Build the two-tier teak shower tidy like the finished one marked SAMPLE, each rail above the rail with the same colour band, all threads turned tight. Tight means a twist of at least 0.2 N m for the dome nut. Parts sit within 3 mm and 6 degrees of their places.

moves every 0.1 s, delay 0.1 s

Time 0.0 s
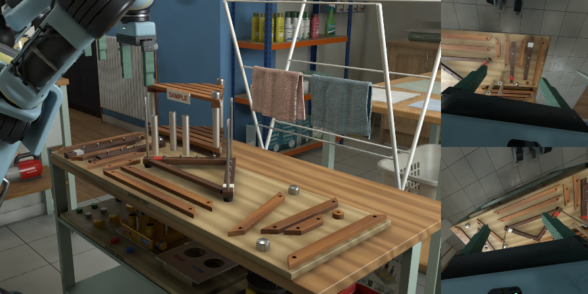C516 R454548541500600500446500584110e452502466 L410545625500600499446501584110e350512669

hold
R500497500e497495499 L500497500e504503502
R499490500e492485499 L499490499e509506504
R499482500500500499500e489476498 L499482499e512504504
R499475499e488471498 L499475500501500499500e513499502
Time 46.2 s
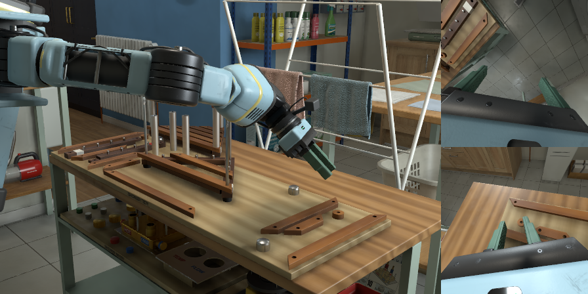C516 R563600527566570472461500408036e481537484 L345560676500600500402500520110e270520663

R507520493499508499500
R502510499
R500503501
R500501501500500500500
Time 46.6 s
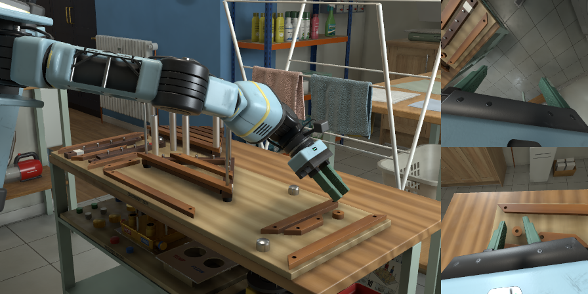C516 R568609522563567461447500415036e482542492 L344560676500600500402500520110e270520663

hold
hold
hold
R500514501
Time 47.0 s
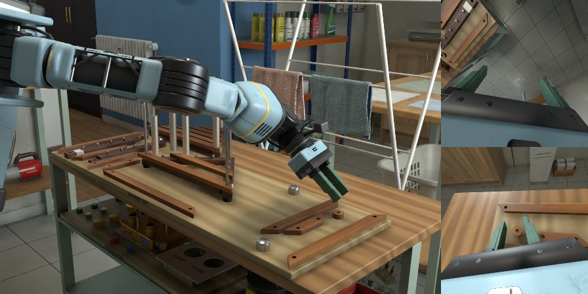C516 R568609522563567461447500415036e482543493 L344560676500600500402500520110e270520663

R500527502
R500528501
R500522501501500500500
R500512500
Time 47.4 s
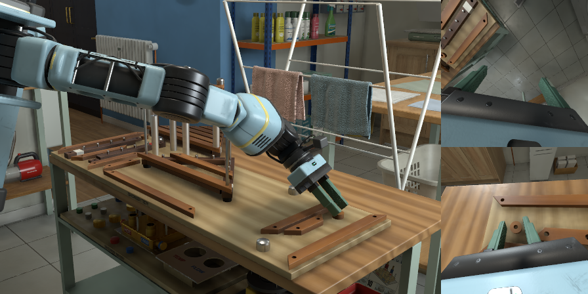C516 R568619523563568461447500415036e482547496 L345560676500600500402500520110e270520663

R500504500
hold
R500502500500500500465
hold
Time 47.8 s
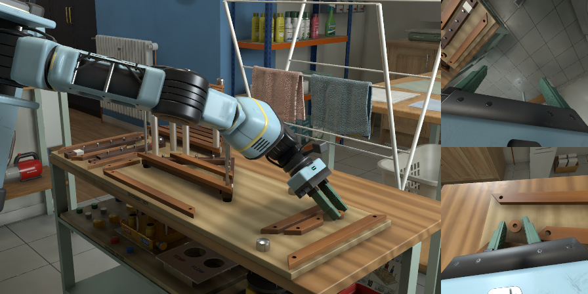C516 R568620523563567461447500415033e482548497 L344560676500600500402500520110e270520663

hold
hold
hold
hold
R500490500
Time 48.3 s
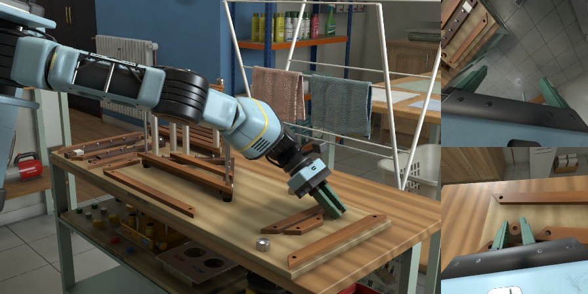C516 R568620523563567461447501415024e482548497 L344560676500600500402500520110e270520663

R500476501500499501500e502484490
R499461502500498501500
R494456506500497500500
R487459518500497500500
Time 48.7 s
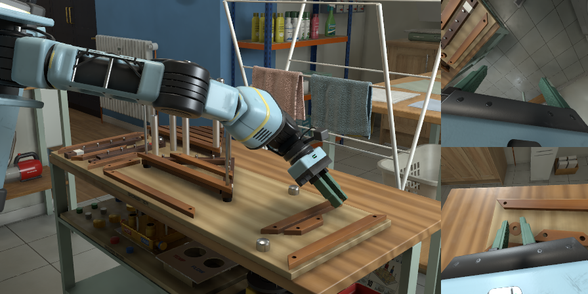C516 R567611523563568462449500414024e482543493 L345560676500600500402500520110e270520663

R478467530500497500500
R471470538500496500500
R467469543500496500500
R466468546499496500500e503488514
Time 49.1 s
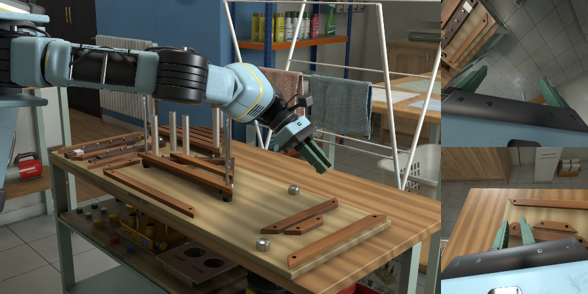C516 R558595535566568466454501411024e482537489 L345560676500600500402500520110e270520663

R466468546499496500500e503487518
R466469546500496500500e503488521
R466470546500496501500
R465469546500496501500
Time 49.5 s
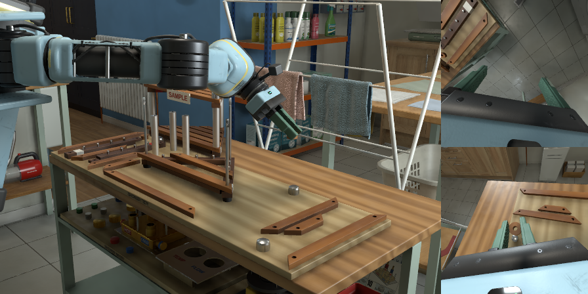C516 R543580554568567471460501409024e483532496 L344560676500600500402500520110e270520663

R465468546500496500500
R464471547500496500500
R463473548500496500500e497487539
R463479549500496500500e494484543
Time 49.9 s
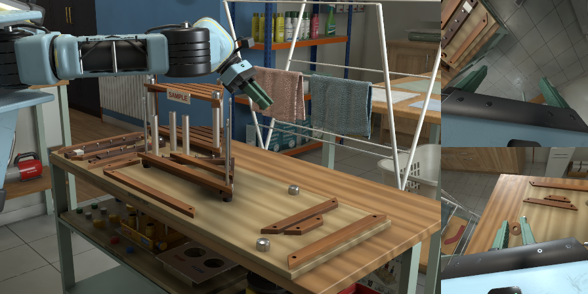C516 R528567574570567475466501406024e484527510 L344560676500600500402500520110e270520663

R462486550500497500500e489476547
R462494549500498500500e484471549
R463496547500498500500e480472549
R470501538e482484539
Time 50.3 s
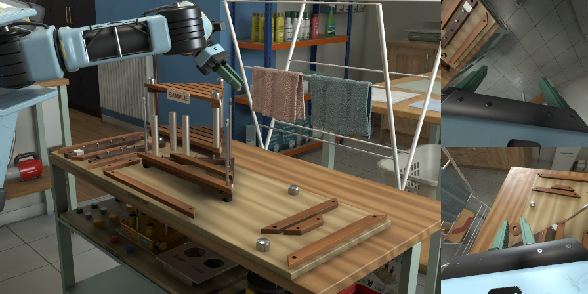C516 R511560595571567478470501405024e479517530 L345560676500600500402500520110e270520663

R477502529e486495528
R487508516e492502517
R495514507
R499511502
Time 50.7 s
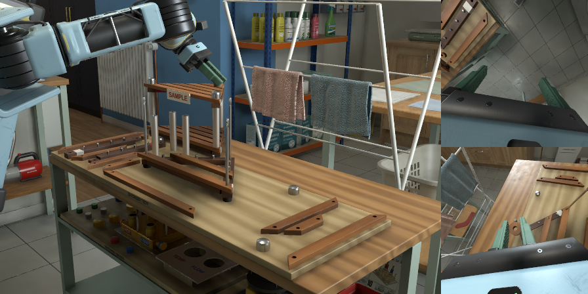C516 R500561608571567478471500404024e473513544 L344560676500600500402500520110e270520663

R500503501
R500500500
hold
hold
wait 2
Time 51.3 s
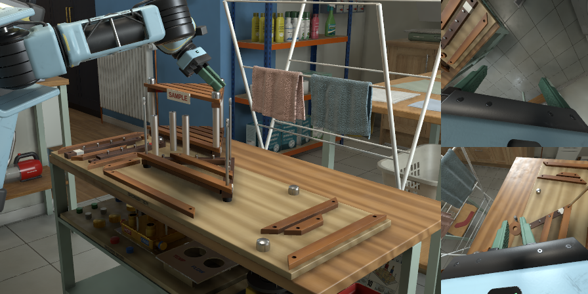C516 R500564609571567479471500404024e473515544 L344560676500600500402500520110e270520663

R501501499
hold
hold
hold
R510500497
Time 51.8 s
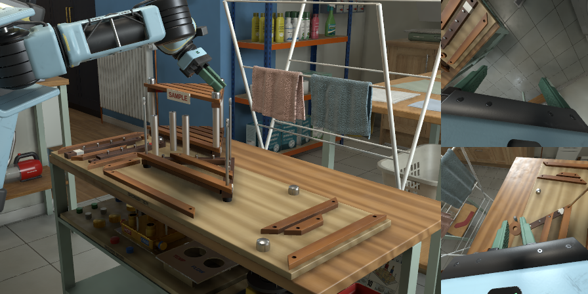C516 R500564609571567479471500404024e473515544 L344560676500600500402500520110e270520663

R520502493500499501500
R521504492
R517505494
R509507498
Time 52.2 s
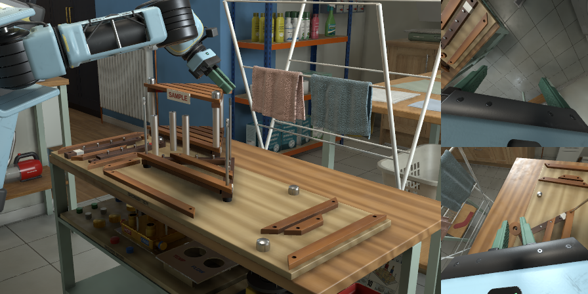C516 R507565606571568479472500404024e474516541 L345560676500600500402500520110e270520663

R503508499
R500507500
R500505500
R500505500
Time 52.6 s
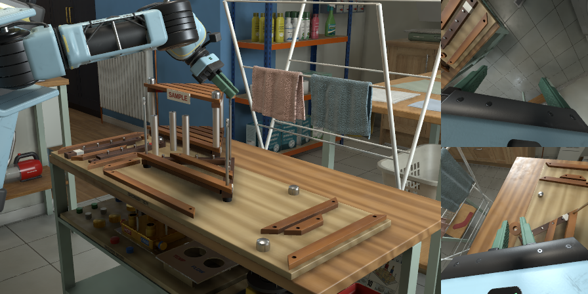C516 R509569606571568479472500404024e475517540 L344560676500600500402500520110e270520663

R500507500
hold
hold
hold
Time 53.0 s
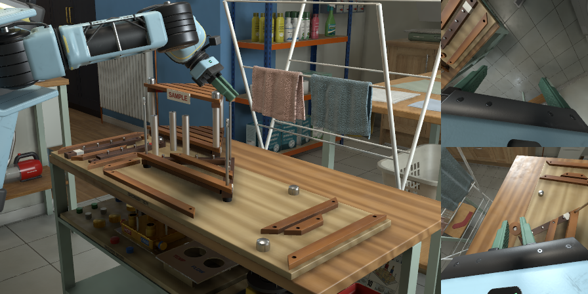C516 R509571606571568479472500404024e475519541 L344560676500600500402500520110e270520663

hold
R500514500
R501530500
R501542500
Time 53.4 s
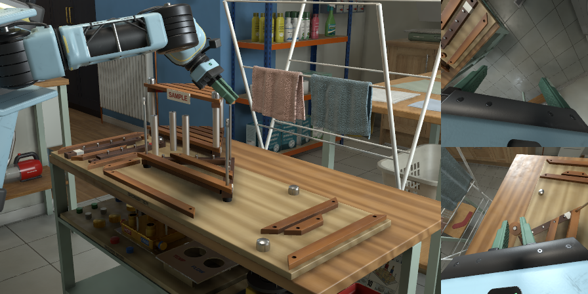C516 R509575606571568479472500404024e475520541 L344560676500600500402500520110e270520663

R500546500
R500550499
R500550500e496524508
R500547500
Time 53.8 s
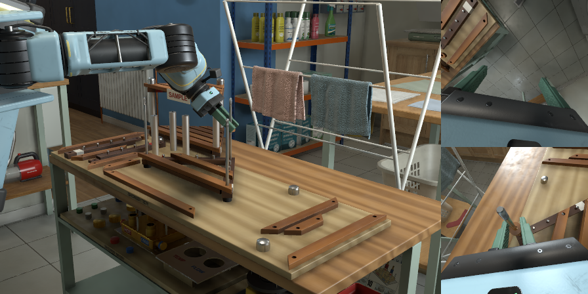C516 R509595606570568479472500404024e475530543 L344560676500600500402500520110e270520663

R500542501501500500500
R499531501
R500519500
R500509500
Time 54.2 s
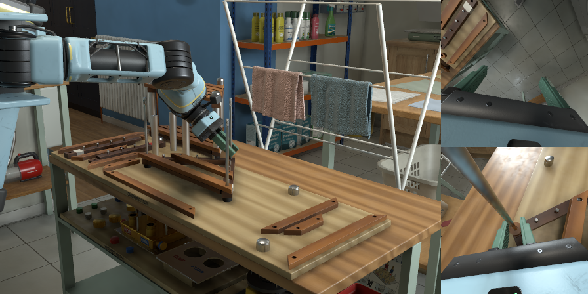C516 R509611606570568480472501404024e472540547 L345560676500600500402500520110e270520663

hold
hold
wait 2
R500500500500500500512
hold
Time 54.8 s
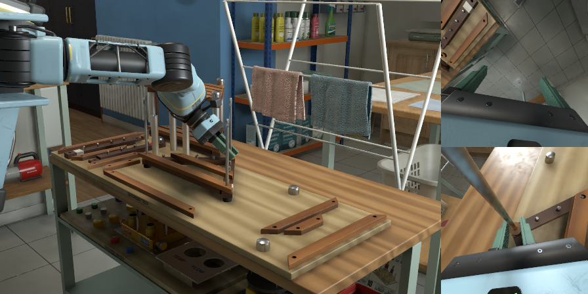C516 R509612606570568480472501404024e472541547 L344560676500600500402500520110e270520663

hold
hold
hold
hold
R500488500
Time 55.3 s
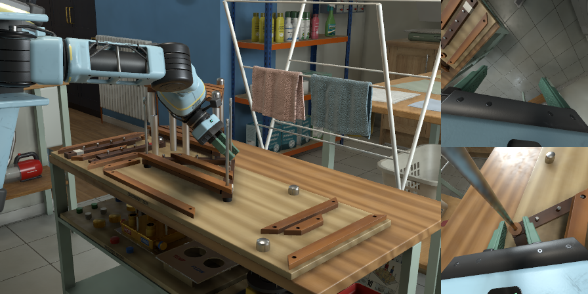C516 R509612606570568480472501404036e472541547 L344560676500600500402500520110e270520663

R500473500
R500457500
R500447500
R501440500e504465492
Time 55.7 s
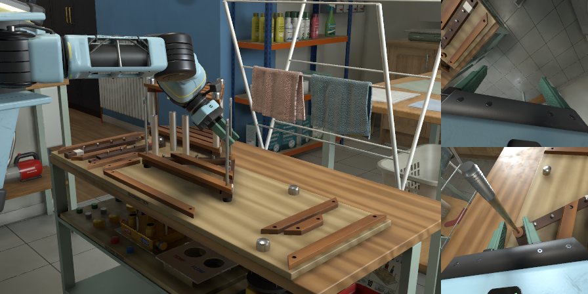C516 R509599606571568480472501404036e474535545 L344560676500600500402500520110e270520663

R500438500
R500437500
R497438500499499501500
R487442501500495502500
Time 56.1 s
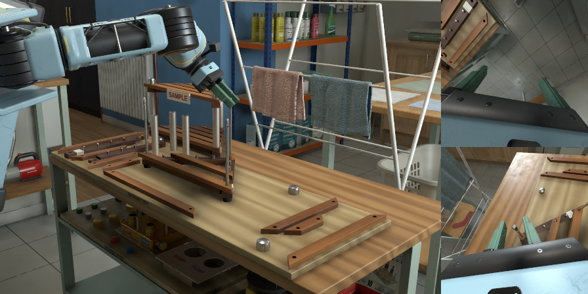C516 R509571606571568480472501404036e475521541 L344560676500600500402500520110e270520663

R472449501501491503500
R455467501501485506500
R443484501500481507500e501484486
R437496502500479508500e501489489
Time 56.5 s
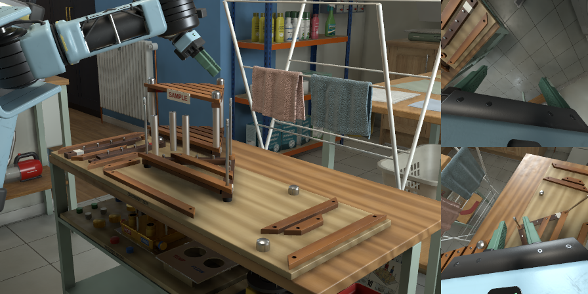C516 R494553606568573493490500401036e475509535 L344560676500600500402500520110e270520663

R435500502500478509500
R434503501498478509500
R433502501498478508500
R432503501497477508500
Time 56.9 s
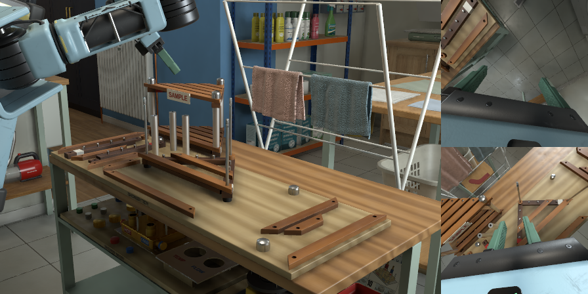C516 R466552606558580513523499403036e475506533 L344560676500600500402500520110e270520663

R432504500497477509500e492495514
R433506500496478509500
R436511499496479508500
R445528499496482506500
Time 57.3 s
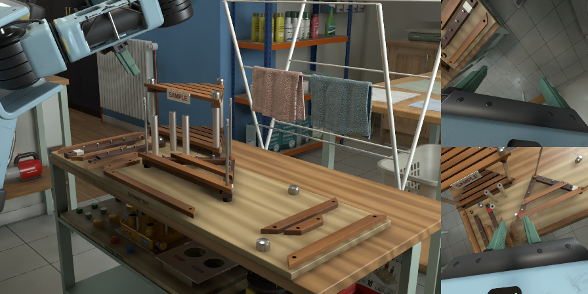C516 R437554606542587526554499416036e472504538 L344560676500600500402500520110e270520663

R458545500497486505500
R476557500498492503500
R492562499e500532513
R498564499e500534510
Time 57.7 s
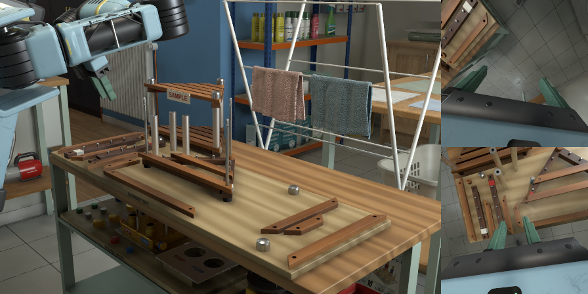C516 R422574605533590529567499426036e470513548 L344560676500600500402500520110e270520663

R499562499e500536508
R499558499e499535506
R499550500e498531505
R499538500500499500500e498523503
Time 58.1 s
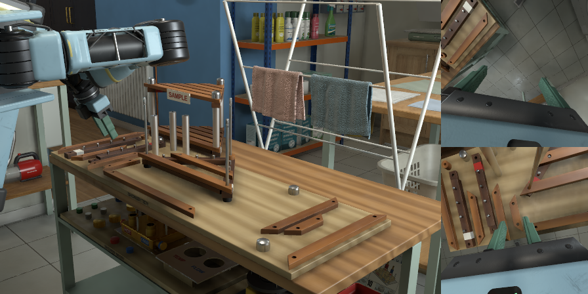C516 R422600605533590529567499426036e470528552 L344560676500600500402500520110e270520663

R500524499
R500510500
R500504500
hold
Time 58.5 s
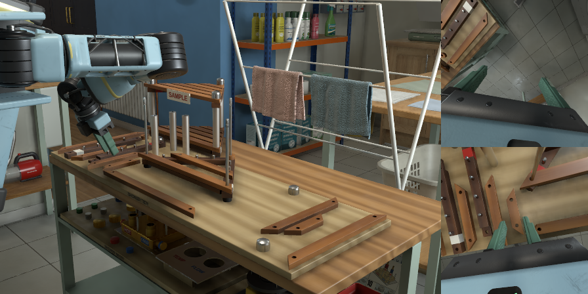C516 R421609605532590529568499427036e469535553 L344560676500600500402500520110e270520663

hold
hold
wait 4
R500512500
R500524500501500500500
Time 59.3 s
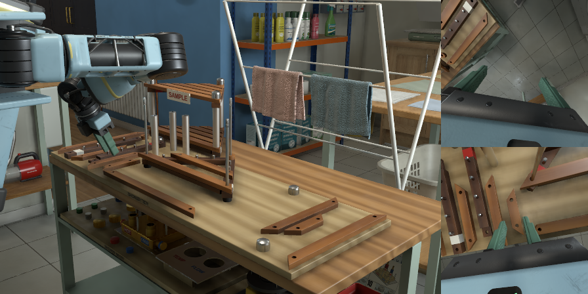C516 R421609605532590529568500427036e469536553 L344560676500600500402500520110e270520663

R500527499
R500521499
R499512500
R499504500
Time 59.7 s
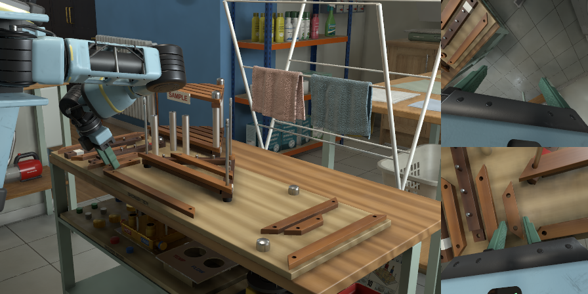C516 R421620605532590530568500427036e468543553 L344560676500600500402500520110e270520663

hold
R500500500500500500465
hold
hold
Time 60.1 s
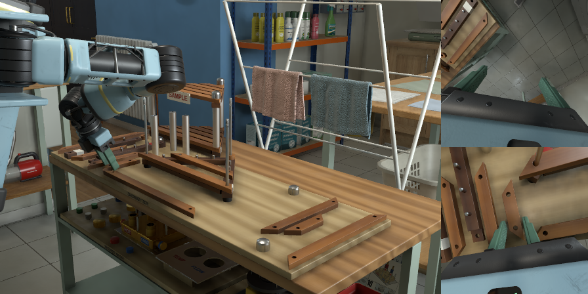C516 R421620605532590530568500427027e468543553 L344560676500600500402500520110e270520663

hold
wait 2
R500488500e502489500
R501473500e504480499
R500458500e506472497
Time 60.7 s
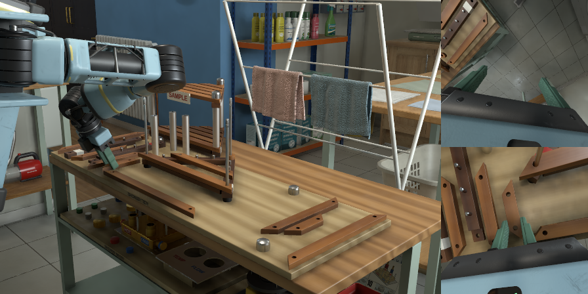C516 R421618605532590530568500427026e468542553 L344560676500600500402500520110e270520663

R500449499e505468496
R501441500e505463494
R501438500e503461493
R500438500e502463492
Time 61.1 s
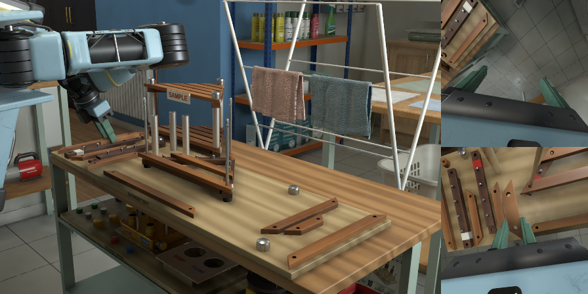C516 R422597605532590530568500427026e470528551 L344560676500600500402500520110e270520663

R502439501500501500500e501464490
R513441501499507500500e502466486
R526447500499515500500e502470483
R543464500500525500500
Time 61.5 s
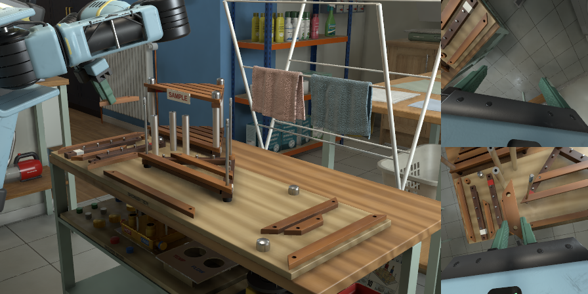C516 R424570605534590528565500424026e470512547 L344560676500600500402500520110e270520663

R556481500500533500500
R562494500500536500500
R564498500500537499500e504496489
R562500500500537499500e500490493
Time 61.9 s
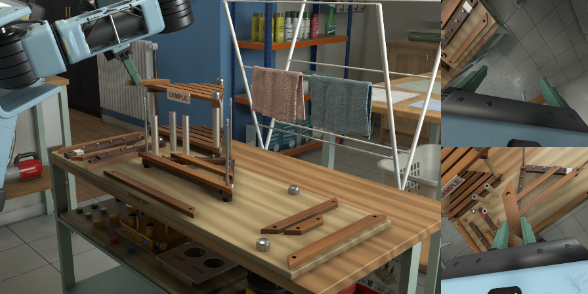C516 R446559605542590510524500403026e473508539 L344560676500600500402500520110e270520663

R562499500500538499500e500496497
R562501500500538500500e497497505
R560504500500536500500e495498510
R557513500500534499500e496508514
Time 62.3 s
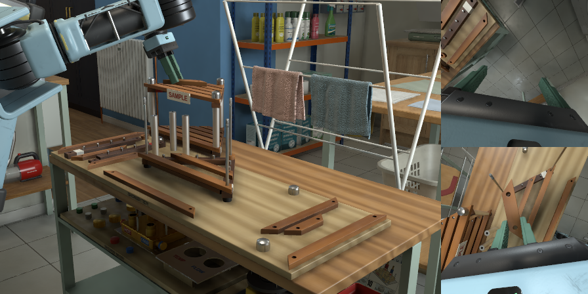C516 R473559605541590485468499405026e473506538 L344560676500600500402500520110e270520663

R550526500500531499500
R533544500500521499500
R518556501500511499500
R507564501500504499500
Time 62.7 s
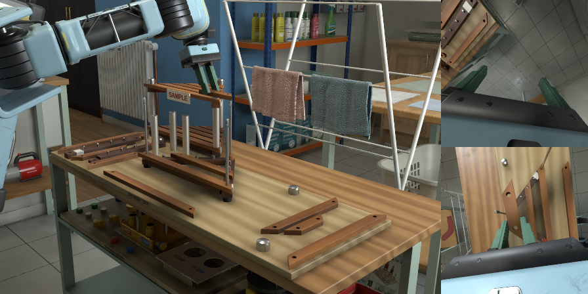C516 R494570605530590469430499428026e472513545 L345560676500600500402500520110e270520663

R501563501
R499557501
R499550500
R499537500
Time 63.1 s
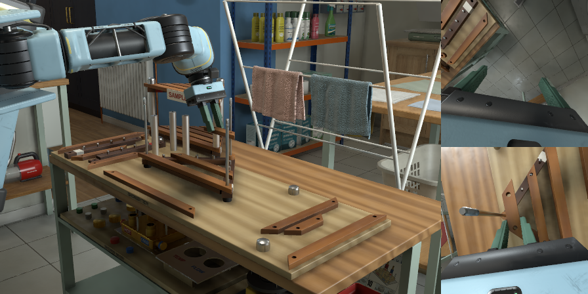C516 R496596606530590468428499431026e472527548 L344560676500600500402500520110e270520663

R499523500
R500511500
hold
hold
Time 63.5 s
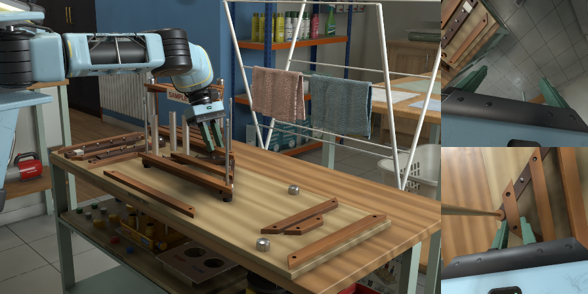C516 R496608605530590468428500431026e471533550 L344560676500600500402500520110e270520663

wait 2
R499505500
R499510500499500499500
R499513500
R500511500
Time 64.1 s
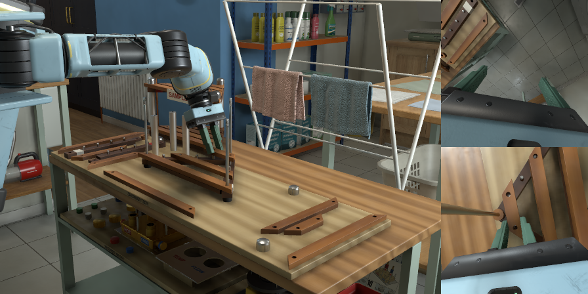C516 R495610605530590468428500431026e471535550 L344560676500600500402500520110e270520663

hold
R500502500
hold
hold
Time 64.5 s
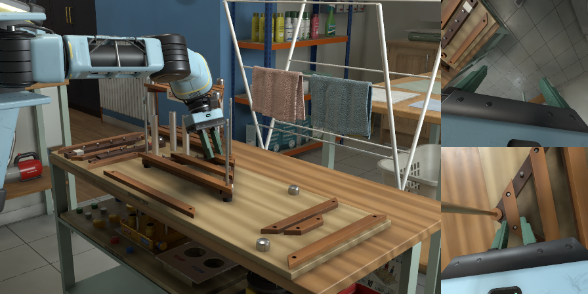C516 R495613605531590468428500431026e470536551 L344560676500600500402500520110e270520663

R500500500500500500510
hold
hold
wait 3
R498488501501499500500
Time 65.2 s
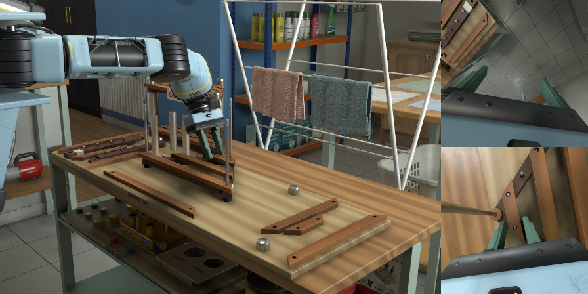C516 R495613605531590468428500431036e470536551 L344560676500600500402500520110e270520663

R495475502501497501500
R487465507502492502500
R477461512503486503497
R468457517503482504500
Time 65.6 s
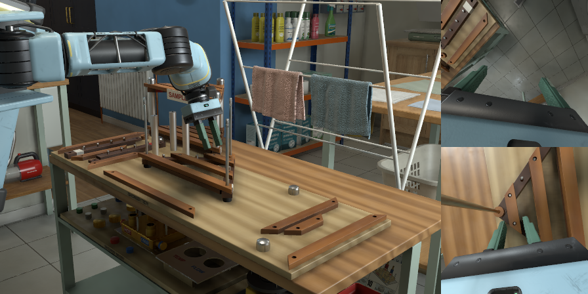C516 R493604607531591471432500427036e472531548 L345560676500600500402500520110e270520663

R462459520503479506500
R455467524503475507500
R448477526503472508500
R443489528503471509500
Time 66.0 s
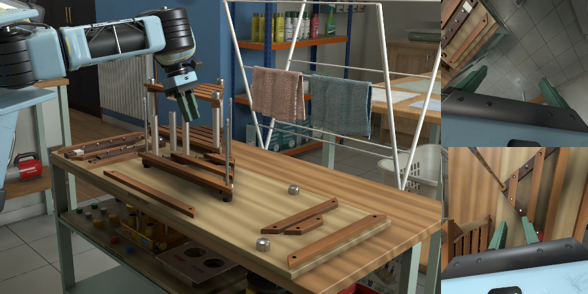C516 R476587615531594486459500409033e472521547 L344560676500600500402500520110e270520663

R443496528502471509500
R442501527501471509500
R441502527500470509500
R441508527499471509500e479507527
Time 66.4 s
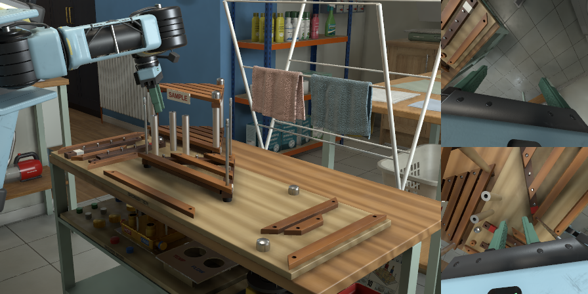C516 R451584627521598500503500400033e467521554 L344560676500600500402500520110e270520663

R444516525498472509500
R450528522497474508500
R456538519497476507500
R464540515498479505500
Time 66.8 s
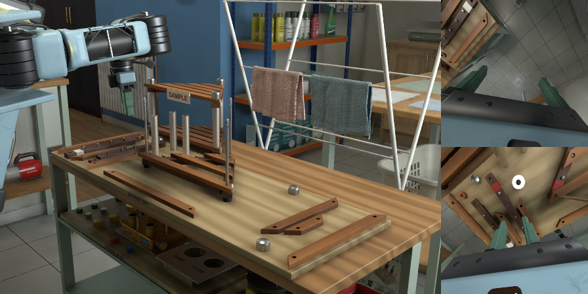C516 R426591637507600502544499410033e457527567 L344560676500600500402500520110e270520663

R473536512498484504500
R484527507499490502500
R492519503500495501500
R498510501
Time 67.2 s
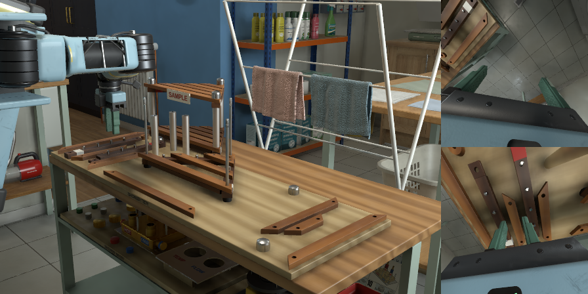C516 R414606643500600499565499424033e448537574 L344560676500600500402500520110e270520663

hold
hold
R500500500
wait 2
R499513499
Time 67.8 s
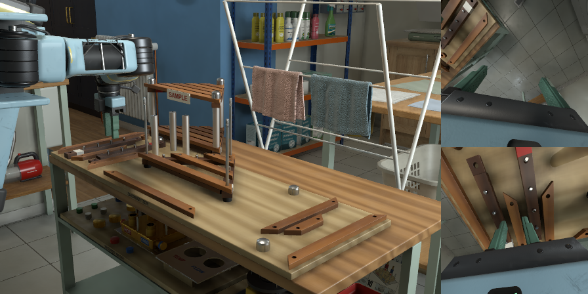C516 R413609643500600500566500425033e447539574 L344560676500600500402500520110e270520663

R498526498
R498528498
R500521500
R500512500500499500500
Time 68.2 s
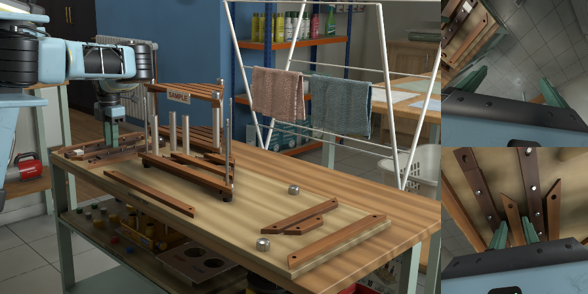C516 R413617642500600500566500425033e446543574 L344560676500600500402500520110e270520663

R500504500
hold
R500500500500500500468
hold
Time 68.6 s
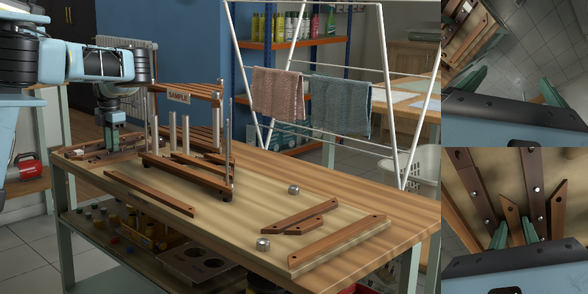C516 R413620643500600500567500426033e445545575 L344560676500600500402500520110e270520663

hold
hold
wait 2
R501487500
R503472499500499500500
